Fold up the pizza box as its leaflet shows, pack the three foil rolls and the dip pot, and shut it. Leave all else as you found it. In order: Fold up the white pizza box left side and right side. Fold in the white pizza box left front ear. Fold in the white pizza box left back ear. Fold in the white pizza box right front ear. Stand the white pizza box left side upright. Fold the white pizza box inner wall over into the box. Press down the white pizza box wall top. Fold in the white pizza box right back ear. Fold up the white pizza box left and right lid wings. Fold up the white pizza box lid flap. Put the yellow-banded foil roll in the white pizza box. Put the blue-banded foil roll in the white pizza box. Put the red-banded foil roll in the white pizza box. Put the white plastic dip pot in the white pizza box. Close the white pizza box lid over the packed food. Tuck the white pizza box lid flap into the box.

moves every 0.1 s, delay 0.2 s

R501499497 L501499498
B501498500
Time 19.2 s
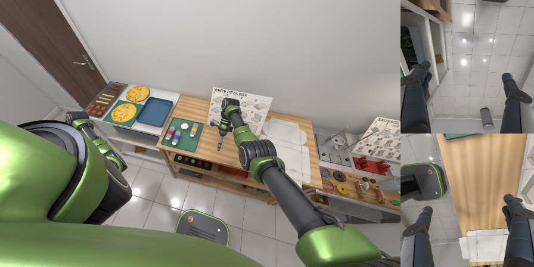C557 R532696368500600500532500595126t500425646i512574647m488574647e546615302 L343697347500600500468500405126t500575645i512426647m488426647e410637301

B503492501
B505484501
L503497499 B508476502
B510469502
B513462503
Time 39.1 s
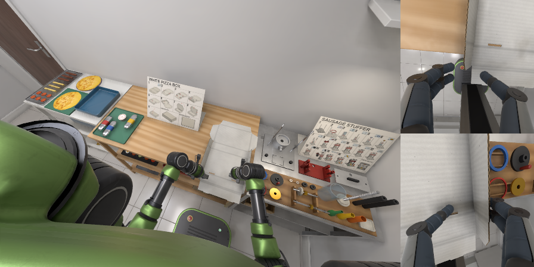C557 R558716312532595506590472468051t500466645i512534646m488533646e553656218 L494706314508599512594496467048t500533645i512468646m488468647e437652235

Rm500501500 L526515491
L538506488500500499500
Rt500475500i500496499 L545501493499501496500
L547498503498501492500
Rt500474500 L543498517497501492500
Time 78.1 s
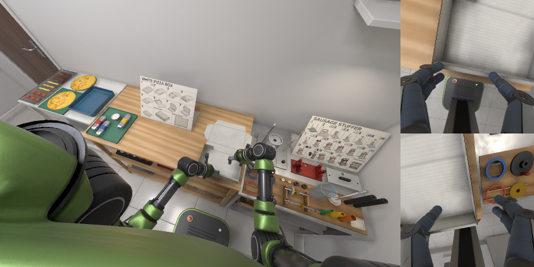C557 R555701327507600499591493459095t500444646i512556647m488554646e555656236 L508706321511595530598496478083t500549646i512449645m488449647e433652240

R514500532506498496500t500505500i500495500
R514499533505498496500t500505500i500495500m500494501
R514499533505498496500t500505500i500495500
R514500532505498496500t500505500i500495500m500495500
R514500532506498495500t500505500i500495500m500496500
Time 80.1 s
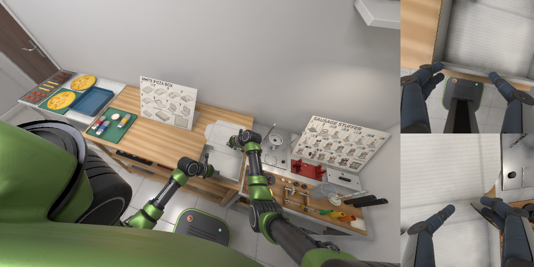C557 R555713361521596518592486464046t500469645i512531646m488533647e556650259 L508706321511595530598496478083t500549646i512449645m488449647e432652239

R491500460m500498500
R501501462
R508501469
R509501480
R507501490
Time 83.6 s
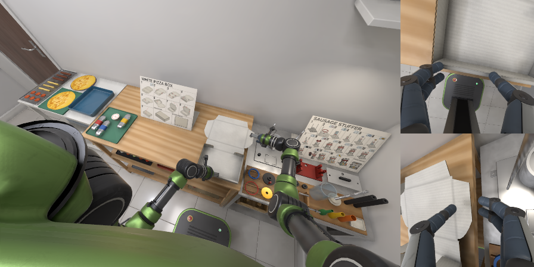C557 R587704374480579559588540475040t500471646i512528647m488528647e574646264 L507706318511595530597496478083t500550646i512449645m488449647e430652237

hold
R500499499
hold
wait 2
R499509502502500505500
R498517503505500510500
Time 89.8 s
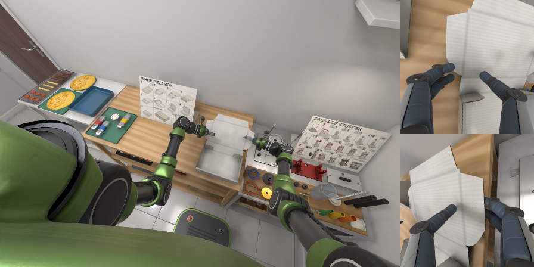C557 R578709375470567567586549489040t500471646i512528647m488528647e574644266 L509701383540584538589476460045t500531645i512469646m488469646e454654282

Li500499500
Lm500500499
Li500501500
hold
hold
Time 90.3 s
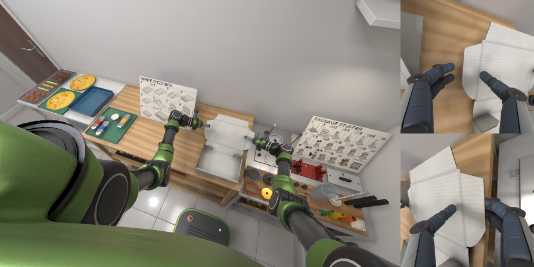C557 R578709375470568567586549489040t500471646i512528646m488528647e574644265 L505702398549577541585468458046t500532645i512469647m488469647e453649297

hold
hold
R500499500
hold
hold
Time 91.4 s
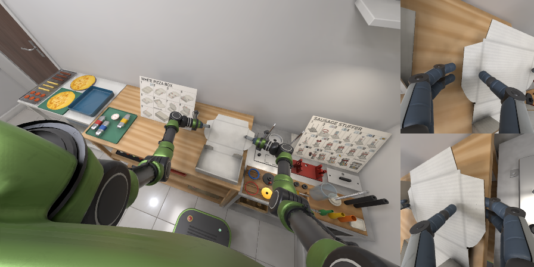C557 R579709376470567567586549489040t500471646i512528646m488528647e575644266 L507706399557573538580460456042t500530645i512472646m488471647e453647302

R499498498500501499500 L521504493t500501500
R498498497497503493500 L519500491501499505500i500498500
R496498497493506487500 L513497492503496514500
R495497498491508482500 L506496495504494520500
R494497498490509480500 L504495496505493522500
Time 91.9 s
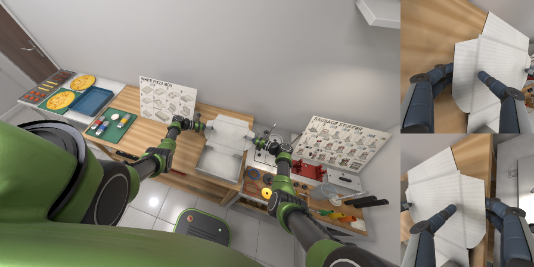C557 R578710375474570566588546487040t500471646i512528646m488528647e573645264 L513711398562570535577454455040t500529645i512472647m488472646e454642309

R494497499490509479500i500499501 L503495497505493523500
R494497500490509479500 L504496498506493523500i500501500
R495498501490508479500i500497500 L505497498506492523500t500500501
R494499501490508478500t500499500 L506498498506492523500i500502499
R494499502489508478500i500495498 L507498498506492524500t500497500i500505499m500503500
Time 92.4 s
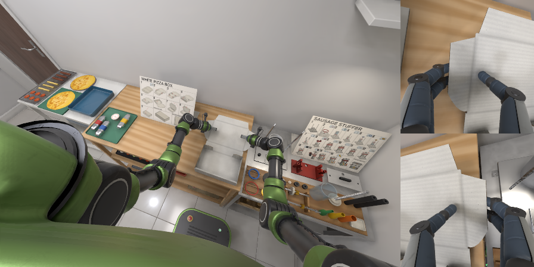C557 R577709375500582558594520472041t500472645i512531648m488528647e565650258 L515710397537582544590481460041t500529645i512469647m488472646e458648298

R492500503489508478500i500494498 L508499498506493524500t500495499i500507498m500505499
R490502505489506478500i500494498 L511502498506494524500t500496499i500507498m500504499
R487506508488504480500i500494498 L514505498504495523500t500499500i500505499
R485508510490502488500t500497501i500494498 L518507498499498515500t500501500i500503499m500501500
R484509511492500499500 L520508498494500506500t500503501m500499501
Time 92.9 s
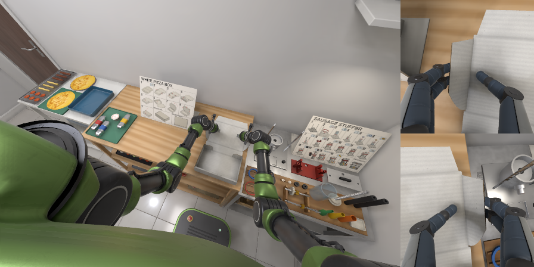C557 R575709376531585543591486462040t500472645i512530647m488528647e560649260 L517710397504585553594514470036t500525644i512469647m488474646e463649294

R483509510494499511500t500495501i500493498 L520508498489502495500t500504501i500504500m500498501
R483508509496498519500t500498501i500491498 L520508497486502488500i500506500m500499500
R483508508498498523500t500501500i500490498 L518508496484502483500i500507499
R484508507499498525500i500490498m500497499 L517508495483501482500i500509499m500504499
R485511506500499524500i500490498m500495498 L515511495484501481500i500509499m500506499
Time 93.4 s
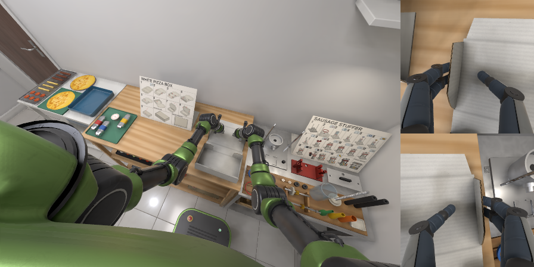C557 R569714380528590533592485463045t500469646i512531647m488531648e558644270 L524714396500590544594516468044t500528645i512467647m488468647e469645300

R487513505501499522500m500493498 L513514495486501482500i500508499m500508499
R491512503501499516500i500493499m500490498 L509513496491501487500i500506499m500509499
Ri500500501m500485499 Li500501500m500513499
Ri500505502m500483499 L503509497497500496500i500497500m500515498
Ri500506502m500480499 Lm500518499
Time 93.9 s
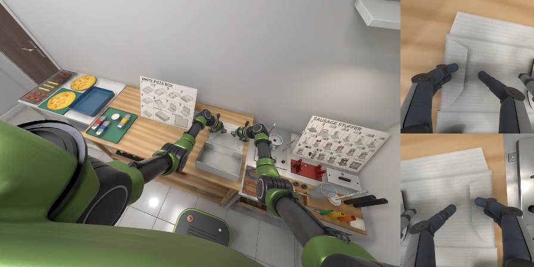C557 R565717384502594533593510465042t500471646i512521645m488539646e564640279 L530717396519594527594490467042t500529645i512476646m488462647e471639312

Ri500505501m500478498 Li500497500m500520498
Ri500503500m500476498 Lm500522498
Rm500474498 Lm500523498
R496507498501500503500m500476498 L502507497m500524498
R500500495501500498500 L498500497502500500500m500523497
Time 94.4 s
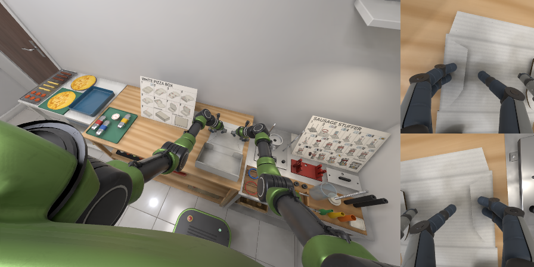C557 R565717385502594533593511465043t500471646i512527647m488535646e565639280 L530717397519594527594490467043t500529645i512473646m488463646e471638313

R505492493502500493500m500483498 L492492498506500504500m500521497
R511483489503500488500m500490499 L485483498511500507500m500514498
R515475485505501486500m500498500 L479475498513500507500m500505500
R517474480508500490500m500504501 L475474495512500502500m500498501
R517476480510500496500t500502500i500498500m500506501 L474473493510500497500m500494502
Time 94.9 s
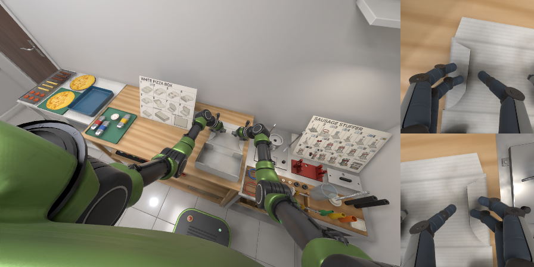C557 R566713381510593535594503465032t500471646i512528647m488511644e562642273 L527714395514593534594498467031t500529645i512473646m488488644e469642305

R514483487m500508502 L481476493m500490502
Rm500510502 L490484496m500488502
R503497500502499500500m500509501 Lm500489501
hold
L499500499501500500500
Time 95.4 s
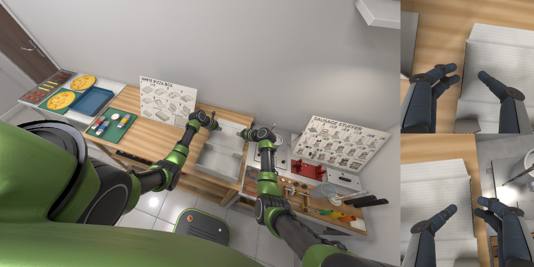C557 R572706377516589543594501465034t500472646i512526647m488521646e562648262 L519704395516589544594500466036t500529645i512473646m488478646e463648296

R499499498500500500500 L499499498
hold
hold
R500500499
hold
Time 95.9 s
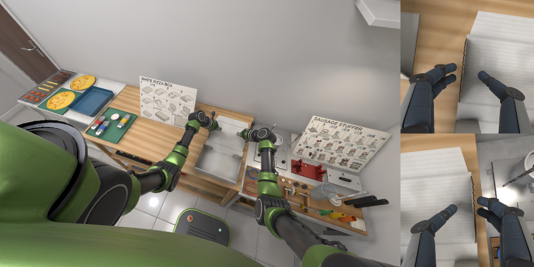C557 R572706377516588544594501465036t500473646i512526647m488525646e561648262 L519704394516588544594500466039t500529645i512473646m488472646e462649295

R502498502t500502499i500499500m500499500 L500496495
R507496508t500506498i500496499m500496499 L499488486499500501500
R510494510t500502500i500499500m500499500 L498481476499499502500
R508495508t500506499i500495499m500496499 L498476471499499503500
R506497505500499499500t500499501i500500501m500501501 L499480463498499504500
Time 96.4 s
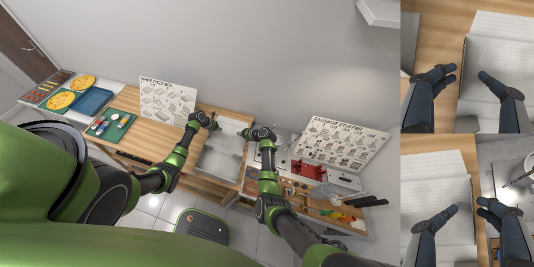C557 R574706378516589544594501465031t500476645i512524646m488524646e562648262 L519702392515589544594501466039t500529645i512473646m488472646e462649293

R505497505t500505499i500495499m500496500 L501489451496499504500
R505496506t500499501i500499501m500499501 L502498440494499503500
R504497505t500503499i500497499m500497499 L503504432493500503500
Rt500498501i500501501m500501501 L504506430493500503500
Ri500501500m500501500 L504506429493500503500
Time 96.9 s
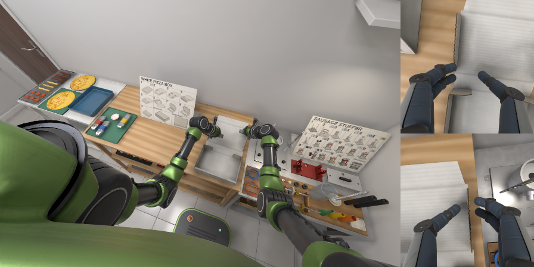C557 R576704381516588544594500466026t500478645i512521646m488521646e563646267 L519697373510591540595504468039t500529645i512473646m488472646e459653281

L503507432493500503500
L503508437493500503500
R499499499 L502511448494500502500
L502517463
L500528477497499501500
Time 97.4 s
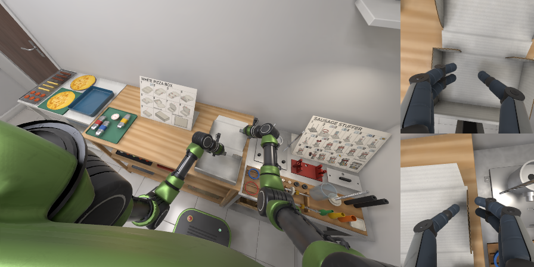C557 R577704382516588544594500466028t500477646i512522646m488522646e564645268 L520700345506595531594505467039t500529645i512473646m488472646e452656265

L500545488
L500551495
L500545498
L499530499
L499516499
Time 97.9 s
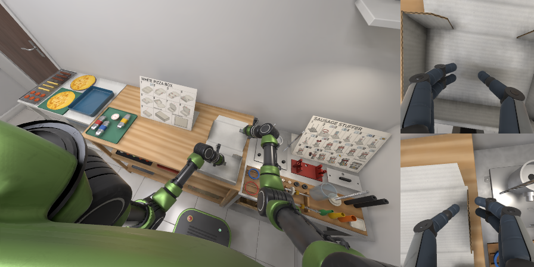C557 R577704382516588544594500466028t500477646i512522646m488522646e564645268 L521715337504596527595505468039t500529645i512473646m488472646e448656260

hold
hold
Lt500502501
Lm500499502
Rt500502500i500498500m500498500 Lt500498500i500502500m500501501
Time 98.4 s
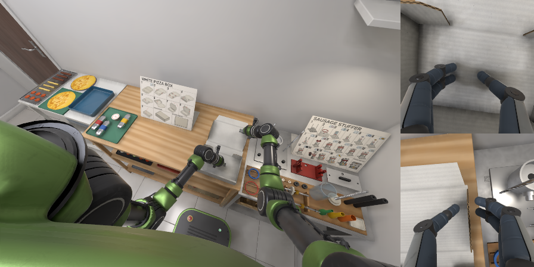C557 R577704383516588544594500466028t500477646i512522646m488522646e564645269 L521719339505596528595504468038t500527645i512473646m488471645e449656261

R500499498500501500500t500504499 Lt500495499i500505499m500504500
R500499497501502500500t500503500
R500499497t500505500i500495500m500496500
R500499498500502500500m500496500 Lm500504501
Rt500505500i500495500m500496500
Rt500505500i500495500m500496500 Lt500497500
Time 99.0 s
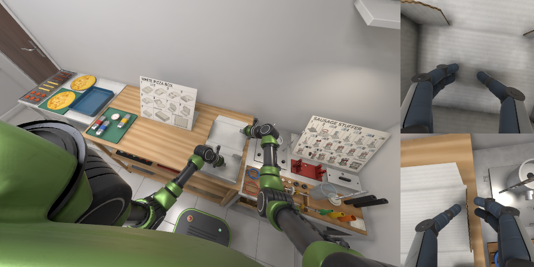C557 R577704382517588544594500465022t500481645i512520646m488520646e564646268 L521719338505596528595505468035t500526644i512477645m488471645e449656261

Rt500505500i500495500m500496500
Rt500505500i500495500m500496500 Li500499500
Rt500505500i500495500m500496500 Lm500503501
Rt500505500i500495500m500496500
Rt500505500i500495500m500496500
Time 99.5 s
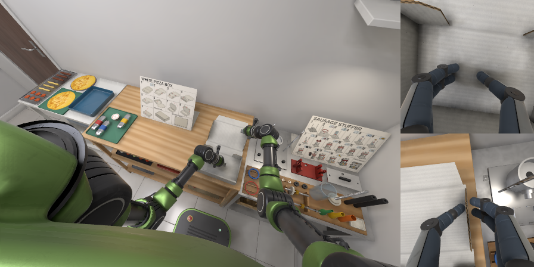C557 R577704382517588544593500463008t500488645i512512647m488514646e564646268 L521719338505596528595505468035t500526644i512477645m488471645e449656261

R499499499t500502500i500495500m500495500
R496489490502500499500t500500499i500500499m500495500
R491477479504500498500t500499499i500500499m500498500
R487469470505500498500t500508497i500494497m500497498
R486466465506500498500t500514494i500489496m500493496
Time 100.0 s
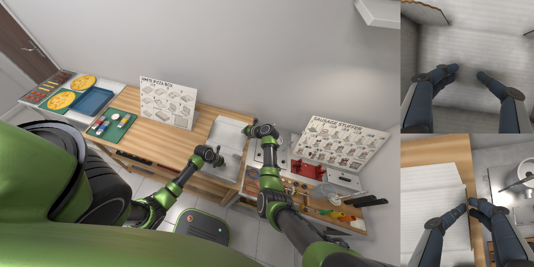C557 R577703381517588544593500463001t500491646i512509647m488509647e563646267 L521719338505596528595505468035t500526644i512476645m488471645e449656261

R485470462507500498500t500518492i500486494m500488494
R484478457507500497500t500516492
R482488454508500497500
R481497452508500496500t500514493i500486495
R481506452508500496500m500487494
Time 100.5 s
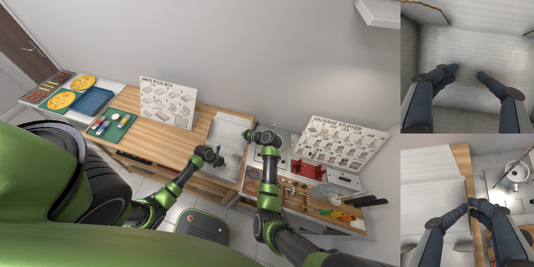C557 R572690368520582553593500463000t500494645i512508646m488509647e558654248 L521719338505596528595505468035t500526644i512476645m488471645e449656261

R482512455508500497500
R485516461507500498500
R487517467505500498500
R491514478
R496509490
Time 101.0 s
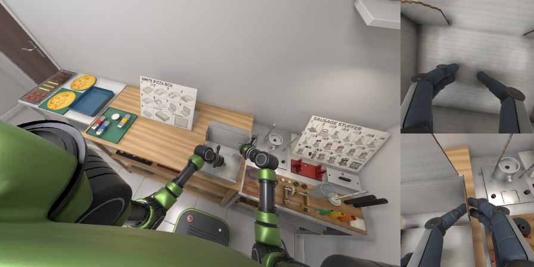C557 R565690350525574563593500463000t500494645i512508647m488509647e553656224 L521719339505596528595505468035t500526644i512476645m488471645e449656262

R503500510499500501500
R510493527497500501500
R514491539496500502500
R516493542496500502500
R516497542496500502500
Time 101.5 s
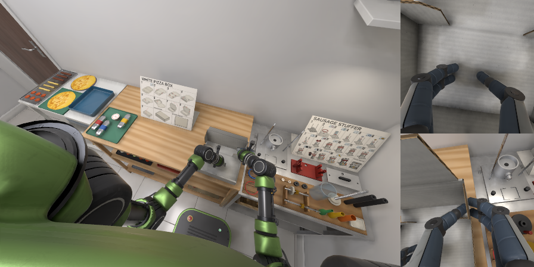C557 R564691348525572564593500463000t500494645i512508647m488509647e553656221 L521719339505596528595505468035t500526644i512476645m488471645e449656262

R515500541497500501500t500511495i500489495m500489496
R511500530498500501500t500504498i500496498m500496498
Rt500499500i500501500m500501500
R502499506500500500500t500498500i500502500m500502500
Rt500497499i500503499m500503500
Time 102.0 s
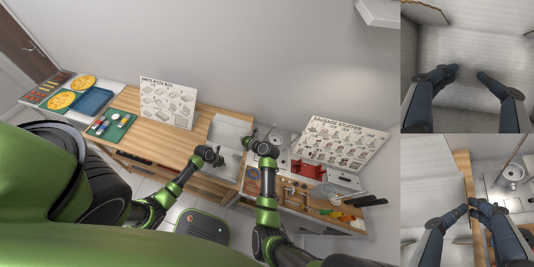C557 R570690364523576560593500463000t500493645i512508648m488509646e556655240 L521719338505596528595505468035t500526644i512476645m488471645e449656261

Rt500497499i500504499m500504500
Rt500491500i500508499m500508500
Ri500506500m500505501
hold
Rm500501500
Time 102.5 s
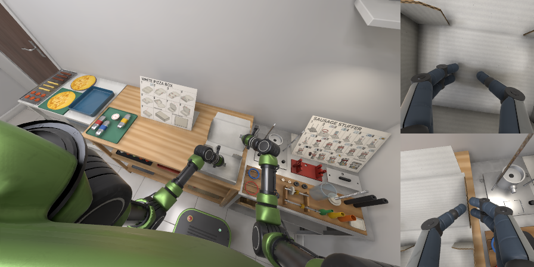C557 R571690365523576560593500463008t500488645i512513647m488514646e557655242 L521719339505596528595505468035t500526644i512476645m488471645e449656261

R499499499t500496500i500503500m500503500
R496494491501500500500
R492488482502500499500i500503500m500503500
R490485480503498498500t500498500i500503500m500503500
R491485484503496496500t500498500i500503500
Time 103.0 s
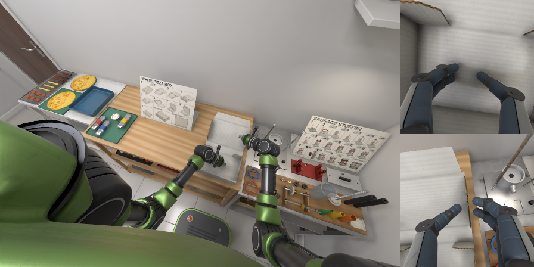C557 R570689365523576560593500463022t500480645i512518647m488519647e556655241 L521719338505596528595505468035t500526644i512476645m488471645e449656261

R492488496502492493500m500502500
R492490506501488489500t500498500i500502500m500502500
R492491514501485487500
R492491517501483486500t500498500i500502500m500502500
R492491518501483486500
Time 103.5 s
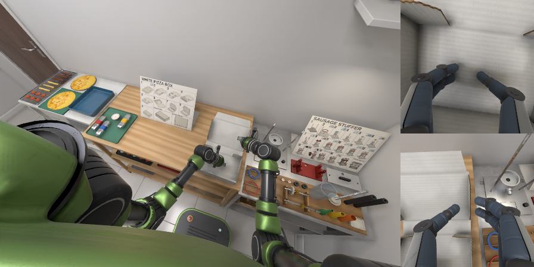C557 R567684360524572565595494471028t500477645i512522647m488522647e555656236 L521719339505596528595505468035t500526644i512476645m488471645e449656262

R492491518501482486500t500498500i500502500m500502500
R493491518501482486500
R493492518501482486500t500498500i500502500m500502500
R493491519501483485500
R492492518501483485500t500498500m500502500
